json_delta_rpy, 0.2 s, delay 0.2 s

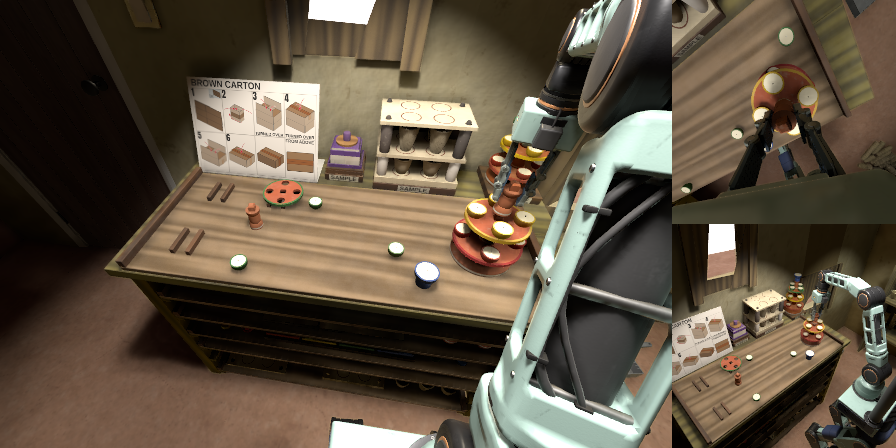R 527 -153 217, 0 0 -100, -30 -95 0, 34. Base. Head 8 45. Camera 1 146 606, 70 10 -71, 14 -99 0

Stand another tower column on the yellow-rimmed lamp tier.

{"arm": {"position": {"x": 0.1, "y": 0.9, "z": -4.7}, "grip": 0.17}}
